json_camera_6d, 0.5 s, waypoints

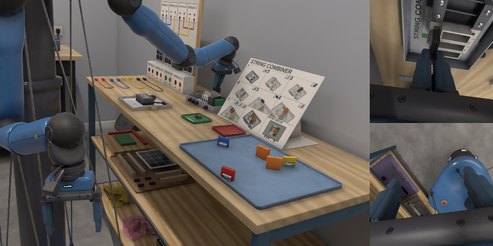R -247 231 789, 1 97 25, -99 4 -10, 94. L 160 -193 1774, -25 79 56, -85 9 -51, 9. Base. Camera 472, 8 -94 -32
{"right": {"position": [-0.247, 0.231, 0.789], "rotation": [0.109, 0.244, -0.964, -0.994, 0.037, -0.103], "gripper": 0.094}, "left": {"position": [0.160, -0.193, 1.774], "rotation": [0.458, 0.605, -0.651, -0.852, 0.092, -0.515], "gripper": 0.009}, "base": [0.000, 0.000, 0.000]}

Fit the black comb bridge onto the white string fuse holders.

{"right": {"position": [-0.247, 0.231, 0.790], "rotation": [0.109, 0.244, -0.964, -0.994, 0.037, -0.103], "gripper": 0.094}, "left": {"position": [0.160, -0.183, 1.776], "rotation": [0.459, 0.599, -0.656, -0.852, 0.087, -0.516], "gripper": 0.000}, "base": [0.000, 0.000, 0.000]}
